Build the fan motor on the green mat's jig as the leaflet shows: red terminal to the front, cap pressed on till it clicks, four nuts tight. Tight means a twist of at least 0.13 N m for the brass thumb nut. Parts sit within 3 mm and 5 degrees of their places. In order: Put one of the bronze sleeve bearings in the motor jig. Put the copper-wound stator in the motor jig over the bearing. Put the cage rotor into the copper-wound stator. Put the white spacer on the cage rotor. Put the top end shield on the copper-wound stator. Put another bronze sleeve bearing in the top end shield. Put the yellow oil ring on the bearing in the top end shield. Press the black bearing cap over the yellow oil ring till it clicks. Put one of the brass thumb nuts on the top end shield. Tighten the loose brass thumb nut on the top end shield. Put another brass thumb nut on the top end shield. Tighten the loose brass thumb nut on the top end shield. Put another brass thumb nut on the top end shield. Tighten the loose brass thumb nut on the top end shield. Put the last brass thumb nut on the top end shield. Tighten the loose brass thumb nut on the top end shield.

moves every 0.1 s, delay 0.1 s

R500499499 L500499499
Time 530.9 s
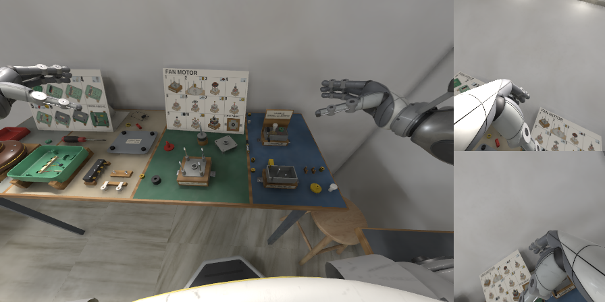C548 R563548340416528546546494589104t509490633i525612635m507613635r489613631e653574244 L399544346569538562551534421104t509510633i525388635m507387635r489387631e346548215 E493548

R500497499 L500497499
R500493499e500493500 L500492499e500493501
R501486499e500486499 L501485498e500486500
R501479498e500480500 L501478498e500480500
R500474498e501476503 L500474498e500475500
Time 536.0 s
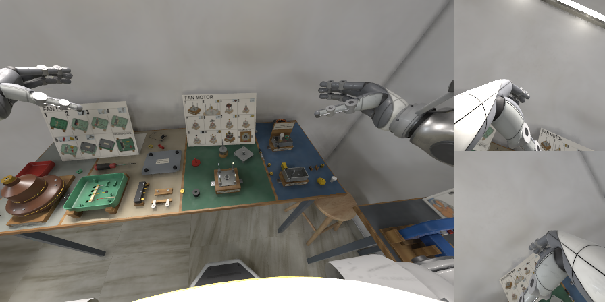C548 R560547338413525542543499590104t509490633i525612635m507613635r489613631e653574245 L399545346569538562551534421104t509510633i525388635m507387635r489387631e346549215 E493548

R480487484493489518500e500498502
R479482481490488521500e500501505
R480478480488487525500e500500504
R482472480486486529500e500501505
R486467481484486533500e500500504
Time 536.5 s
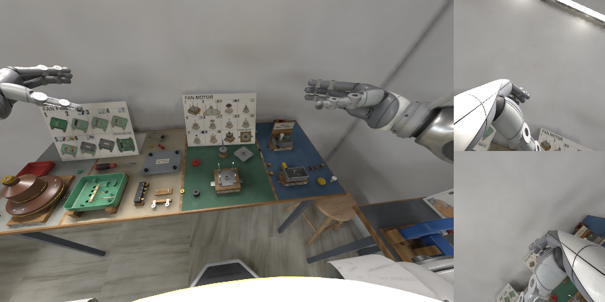C548 R549537329403495522520527594104t509490633i525612635m507613635r489613631e653573247 L399545346569538562551534421104t509510633i525388635m507387635r489387631e346549215 E493548

R492462484481486536500e499501506
R500458490478487539500e499503507
R509456498475488542500e499502507
R518458508472489544500e499502507
R527463520470491545500e499503507
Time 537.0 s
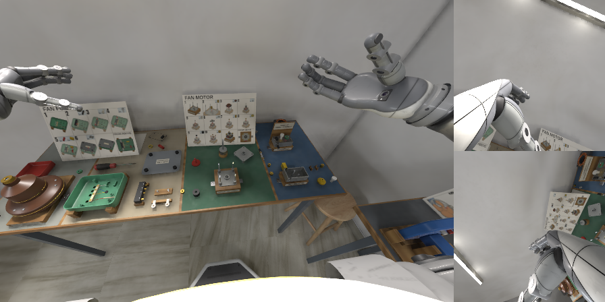C548 R549514324422439515469558576104t509490633i525612635m507613635r489613631e653571249 L399545346569538562551534421104t509510633i525388635m507387635r489387631e346549215 E493548

R534472531467494546500
R540484541463497546500
R543499549461499546500
R544516555459501544500e500501506
R543534557457502542500e498501508
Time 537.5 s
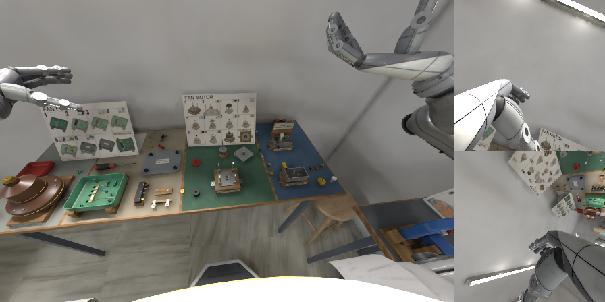C548 R570505346481421559419546535104t509490633i525612635m507613635r489613631e653572253 L399545346569538562551534421104t509510633i525388635m507387635r489387631e346549215 E493548

R538552554454504540500e500499505
R532565547453506537500e500497506
R525577538452508534500e500496507
R519585527453509530500e501496505
R512587514454509527500e500495506
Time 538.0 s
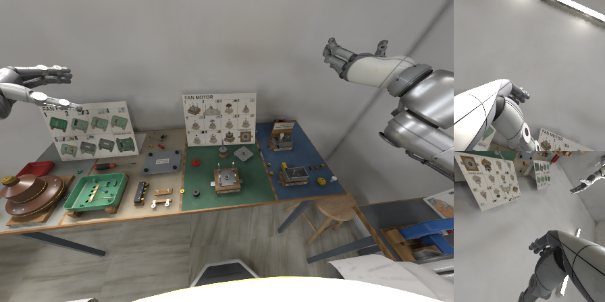C548 R589539373522491597403506522104t509490633i525612635m506613635r489613631e652572256 L399545346569538562551534421104t509510633i525388635m507387635r489387631e346549215 E493548

R506575505456509527500e500493509
R500554499460509527500e499491515
R495537495464510526500e499488518
R491529490468510523500e499489516
R490524487471508519500e498492515
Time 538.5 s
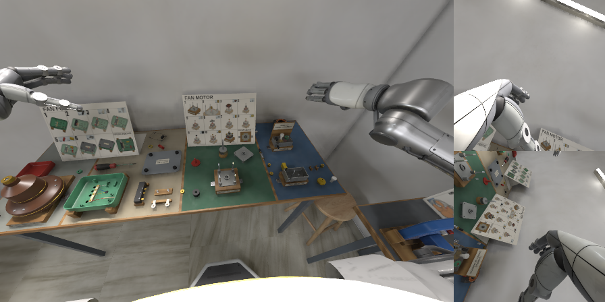C548 R590574374521566572411482542104t509490633i525612635m506613635r489613631e652569262 L399545346569538562551534421104t509510633i525388635m507387635r489387631e346549214 E493548

R489520485473507515500e499493513
R490515484477506513500e498493512
R491511485481505510500e499493509
R493508487484504508500e499495508
R494505490488503505500
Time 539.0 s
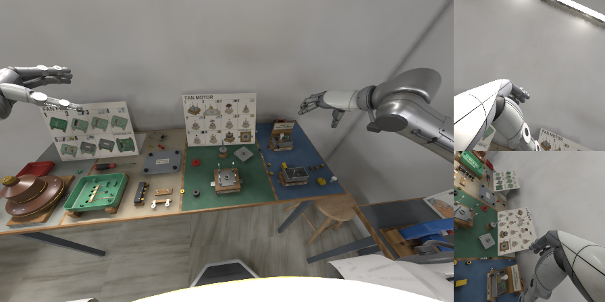C548 R584584365508593536422483560104t509490633i525612635m506613635r489613631e651566267 L399545346569538562551534421104t509510633i525388635m507387635r489387631e346549214 E493548

R496503493493501503500
R498501496497500502500
R500499498499500501500
hold
hold
